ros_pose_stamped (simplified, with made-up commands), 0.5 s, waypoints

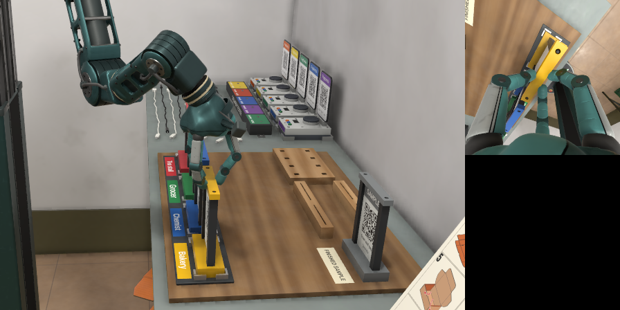R 336 -348 193, 3 -1 -100, -100 2 -3, 22, tips 0 -21 153, 16 9 152, -16 9 152. Base. Camera 202 -1348 633, 16 92 -36, 99 -16 5
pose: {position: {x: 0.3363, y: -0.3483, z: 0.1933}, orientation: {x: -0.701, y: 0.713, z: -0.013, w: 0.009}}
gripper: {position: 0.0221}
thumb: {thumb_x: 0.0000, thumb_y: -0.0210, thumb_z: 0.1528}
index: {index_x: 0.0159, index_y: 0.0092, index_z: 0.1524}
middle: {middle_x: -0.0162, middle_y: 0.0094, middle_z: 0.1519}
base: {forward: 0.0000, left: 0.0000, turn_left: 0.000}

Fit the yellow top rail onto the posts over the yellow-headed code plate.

pose: {position: {x: 0.3343, y: -0.3480, z: 0.1933}, orientation: {x: -0.701, y: 0.713, z: -0.010, w: 0.009}}
gripper: {position: 0.0307}
thumb: {thumb_x: 0.0000, thumb_y: -0.0267, thumb_z: 0.1531}
index: {index_x: 0.0211, index_y: 0.0124, index_z: 0.1526}
middle: {middle_x: -0.0210, middle_y: 0.0121, middle_z: 0.1521}
